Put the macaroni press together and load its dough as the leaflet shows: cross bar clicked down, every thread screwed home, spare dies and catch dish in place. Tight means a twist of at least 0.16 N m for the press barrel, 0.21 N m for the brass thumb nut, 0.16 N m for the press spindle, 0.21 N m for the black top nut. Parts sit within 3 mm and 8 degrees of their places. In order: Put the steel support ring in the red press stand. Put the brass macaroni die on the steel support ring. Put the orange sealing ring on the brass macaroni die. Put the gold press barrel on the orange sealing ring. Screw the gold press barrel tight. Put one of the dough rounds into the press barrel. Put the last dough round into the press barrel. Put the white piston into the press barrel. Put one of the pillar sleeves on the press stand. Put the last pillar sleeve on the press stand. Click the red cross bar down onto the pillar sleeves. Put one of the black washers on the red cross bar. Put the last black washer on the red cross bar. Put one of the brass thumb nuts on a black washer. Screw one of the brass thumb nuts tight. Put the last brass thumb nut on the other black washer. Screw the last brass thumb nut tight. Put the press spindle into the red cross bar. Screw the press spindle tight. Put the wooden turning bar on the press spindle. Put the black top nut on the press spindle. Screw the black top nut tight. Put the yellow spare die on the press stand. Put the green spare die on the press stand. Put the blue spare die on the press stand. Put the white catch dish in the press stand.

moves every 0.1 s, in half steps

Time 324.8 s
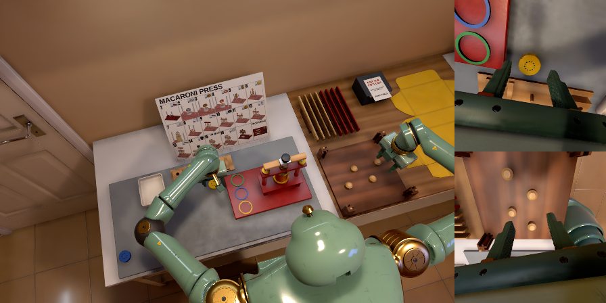C565 R621767363500600500547500412050e672724312 L465796356500600499403499474057e425742298

L496522504
L500506500500498500500
hold
hold
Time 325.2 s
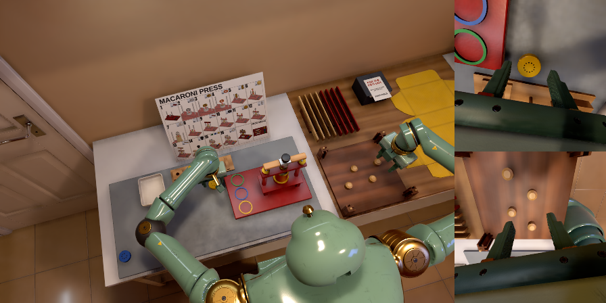C565 R621767363500600500547500412050e672724312 L465798357500600499404500473057e425744297

hold
hold
hold
L503498500
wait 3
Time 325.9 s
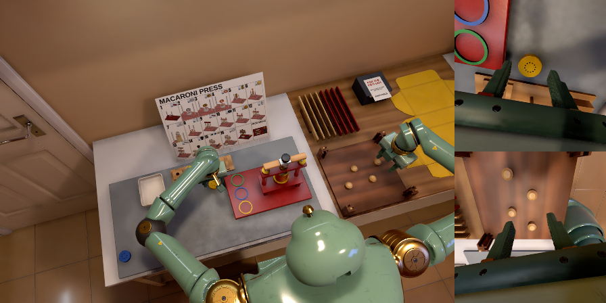C565 R621767363500600500547500412050e672724312 L465798357500600499404500473057e426744298

L497516503
L493534507501502501500
L495536506
L499526501
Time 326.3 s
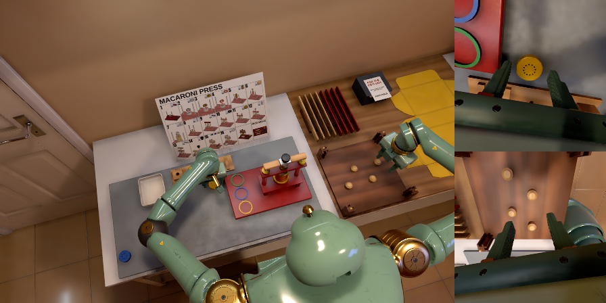C565 R621767363500600500547500412050e672724312 L465804358499600500404499473057e427747297

L501514499
hold
hold
L500498500500500500470
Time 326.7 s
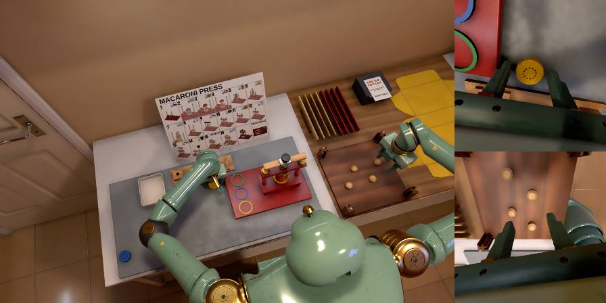C565 R621767363500600500547500412050e672724312 L465806358499600500404499474057e427748297

hold
hold
hold
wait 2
L504478496
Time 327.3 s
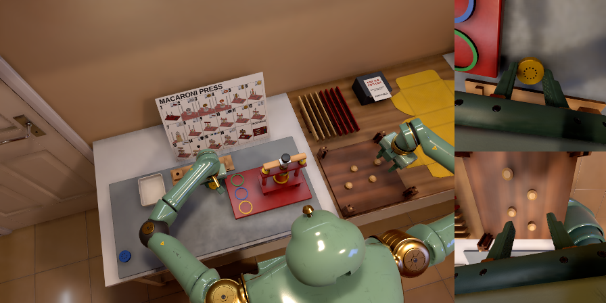C565 R621767363500600500547500412050e672724312 L465806358499600500404499474039e427748297

L511458491
L531454474500498500500
L551460457500496500500
L566466446500496500500
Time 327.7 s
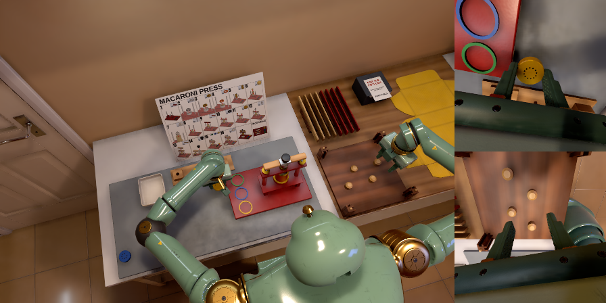C565 R621767363500600500547500412050e672724312 L471797353499600501404499472039e425743298

L573474442499496499500
L576480442499496499500
L576488442499494499500
L570500445
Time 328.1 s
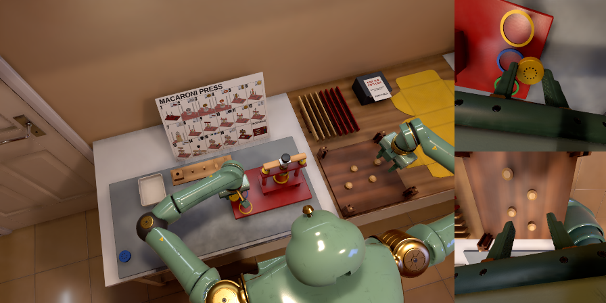C565 R621767363500600500547500412050e672724312 L488792340499600501405500469039e428739301

L561510452500498500500
L541522469500498500500
L519530485
L505520494
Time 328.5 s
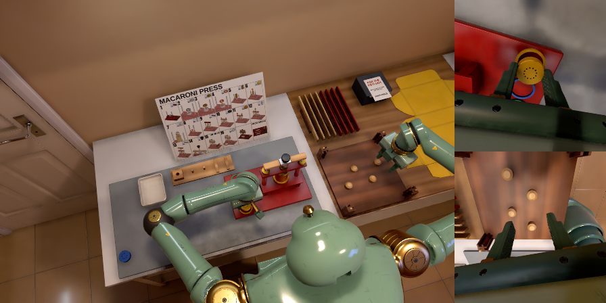C565 R621767363500600500547500412050e672724312 L497797333499600501406500467039e431741304

L501506499
hold
hold
hold
L500502500499500499500
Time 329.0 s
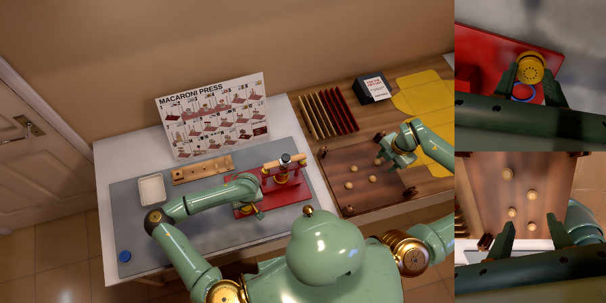C565 R621767363500600500547500412050e672724312 L497798333500600501406500467039e431742304

L500504500
L499508499
L499510499
L501510499
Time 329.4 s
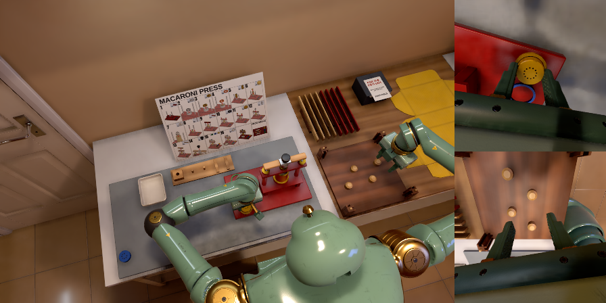C565 R621767363500600500547500412050e672724312 L497800333500600500406500467039e431743304

L501506499
hold
hold
L500500500500500500513
hold
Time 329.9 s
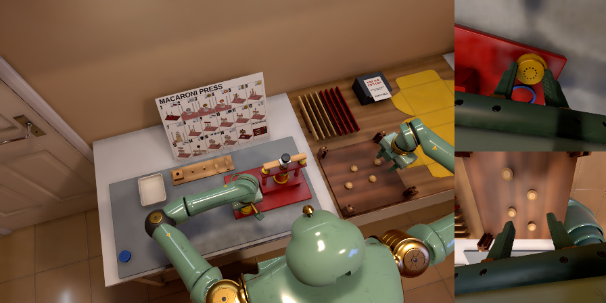C565 R621767363500600500547500412050e672724312 L497801333500600500406500467044e432744304

hold
hold
L499496499
L496482499500498500500
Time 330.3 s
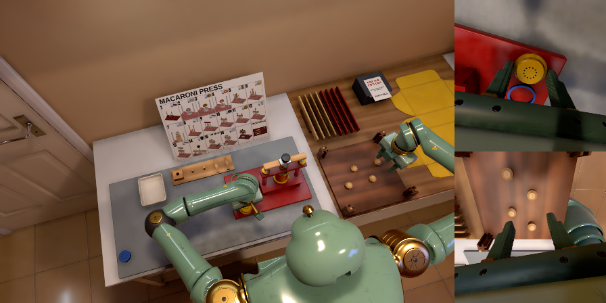C565 R621767363500600500547500412050e672724312 L497800333500600500406500467052e432744304

L493462499500496500505
L466460496500492500500
L432470493500484500500
L409482491500476500500
